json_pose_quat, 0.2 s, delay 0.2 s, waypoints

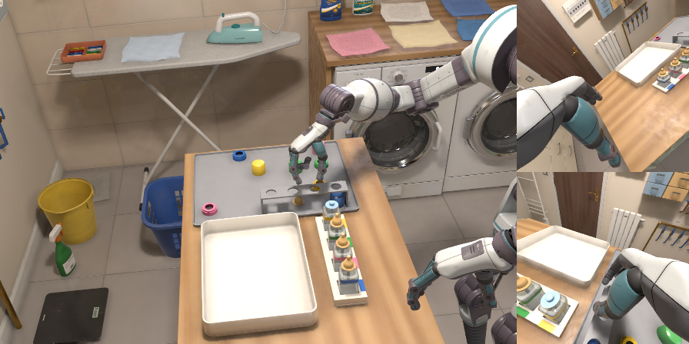R 555 -370 141, 7 35 -93, 97 -24 -2, 27, tips 21 26 153, 22 92 155, 9 54 93. L 599 353 352, 1 0 -100, -87 50 -1, 119, tips 21 14 152, 30 -130 154, 6 -130 154. Base. Camera 1194 942 1268, -27 -75 -60, -92 38 -6
{"right": {"position": [0.555, -0.370, 0.141], "rotation": [0.120, -0.774, -0.607, -0.138], "gripper": 0.027, "thumb": [0.021, 0.026, 0.153], "index": [0.022, 0.092, 0.155], "middle": [0.009, 0.054, 0.093]}, "left": {"position": [0.599, 0.353, 0.352], "rotation": [0.004, -0.501, 0.865, -0.001], "gripper": 0.119, "thumb": [0.021, 0.014, 0.152], "index": [0.030, -0.130, 0.154], "middle": [0.006, -0.130, 0.154]}, "base": [0.000, 0.000, 0.000]}

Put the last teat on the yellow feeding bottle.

{"right": {"position": [0.551, -0.445, 0.097], "rotation": [0.135, -0.828, -0.502, -0.211], "gripper": 0.021, "thumb": [0.022, 0.032, 0.152], "index": [0.022, 0.083, 0.154], "middle": [0.008, 0.054, 0.092]}, "left": {"position": [0.600, 0.353, 0.352], "rotation": [0.003, -0.504, 0.864, 0.000]}}
